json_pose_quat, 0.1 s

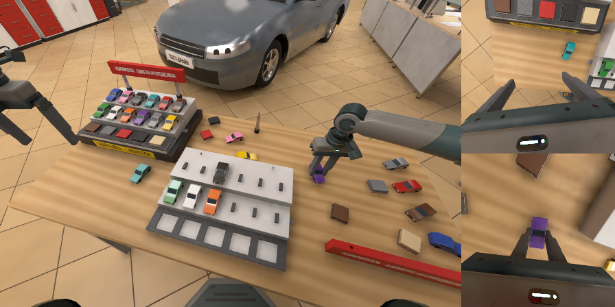R 550 -341 21, 0 0 -100, 4 100 0, 37. L 505 520 239, 0 0 -100, 0 -100 0, 128. Base. Head 0 48. Camera 134 1 595, 67 0 -75, 0 -100 0
{"right": {"position": [0.550, -0.341, 0.021], "rotation": [0.002, -0.022, -1.000, -0.001], "gripper": 0.037}, "left": {"position": [0.505, 0.520, 0.239], "rotation": [0.001, 1.000, 0.000, 0.001], "gripper": 0.128}, "base": [0.000, 0.000, 0.000], "head": [0.001, 0.837]}

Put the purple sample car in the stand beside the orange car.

{"right": {"position": [0.540, -0.321, 0.067], "rotation": [0.000, -0.029, -1.000, -0.001], "gripper": 0.000}, "head": [-0.002, 0.837]}
